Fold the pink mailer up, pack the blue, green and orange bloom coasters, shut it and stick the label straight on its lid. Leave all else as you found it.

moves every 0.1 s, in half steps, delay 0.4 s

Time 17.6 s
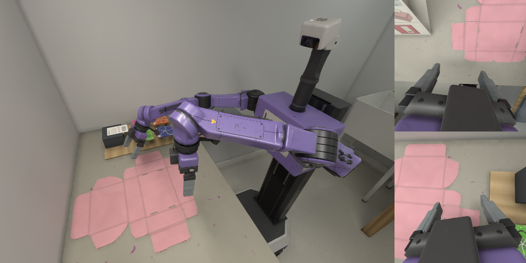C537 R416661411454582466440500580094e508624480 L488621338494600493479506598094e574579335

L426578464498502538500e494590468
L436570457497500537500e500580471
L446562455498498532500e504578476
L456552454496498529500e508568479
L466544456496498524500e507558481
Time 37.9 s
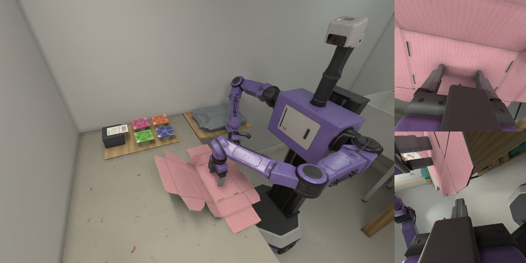C537 R557689428499544410500590544000e573627551 L526686393500600500460500592076e593623344

R465474486511506499500
R471452490514492498500
R473448489518484496500
R470452488521482497500 L500522500
R465452486525478497500
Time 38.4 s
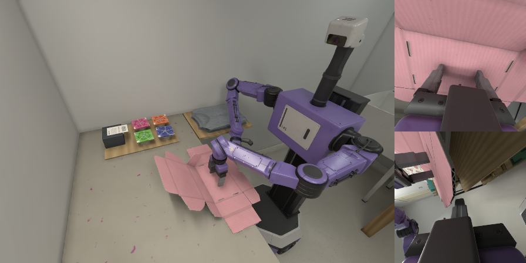C537 R553693423483542411508591541000e563627544 L526686393500600500460500592076e593623344

R453446485532476498500
R440448480535472499500
R426454475533470500500
R422472471524470500500
R421486469513474500500
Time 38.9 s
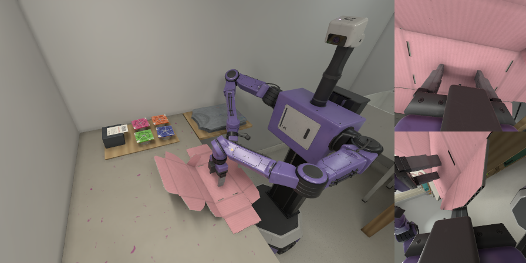C537 R548683421492553416505585553000e556608538 L526686393500600500460500592076e593623344

R435500475504480500500
R459506484
R488506494500498500500
R512496503498504501500
R531496514498510501500
